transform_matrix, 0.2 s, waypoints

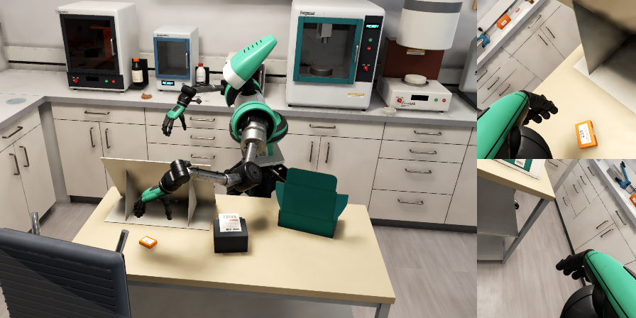R 402 -198 953, 0 0 -100, 76 65 0, 96, tips 15 -10 124, 21 103 125, 4 104 125, -13 104 122, -28 102 103. L 449 623 983, 1 0 -100, -93 37 -1, 88, tips 15 5 125, 21 -98 125, 4 -98 125, -12 -98 121, -27 -99 105. Base. Camera 311 1869 1818, -11 -89 -45, -99 10 3
right matrix: -0.648 0.761 -0.003 0.402 0.762 0.648 -0.003 -0.198 0.000 -0.004 -1.000 0.953; gripper: 0.096; thumb: 0.015 -0.010 0.124; index: 0.021 0.103 0.125; middle: 0.004 0.104 0.125; ring: -0.013 0.104 0.122; little: -0.028 0.102 0.103
left matrix: -0.371 -0.929 0.007 0.449 -0.929 0.371 -0.002 0.623 -0.001 -0.007 -1.000 0.983; gripper: 0.088; thumb: 0.015 0.005 0.125; index: 0.021 -0.098 0.125; middle: 0.004 -0.098 0.125; ring: -0.012 -0.098 0.121; little: -0.027 -0.099 0.105
base: 0.000 0.000 0.000

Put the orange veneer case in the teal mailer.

right matrix: -0.648 0.762 -0.004 0.402 0.762 0.648 -0.004 -0.198 0.000 -0.005 -1.000 0.952; thumb: 0.014 -0.010 0.123; ring: -0.013 0.104 0.121; little: -0.028 0.103 0.104
left matrix: -0.376 -0.927 0.004 0.459 -0.927 0.376 0.003 0.619 -0.004 -0.003 -1.000 0.947; thumb: 0.015 0.004 0.125; little: -0.027 -0.099 0.106
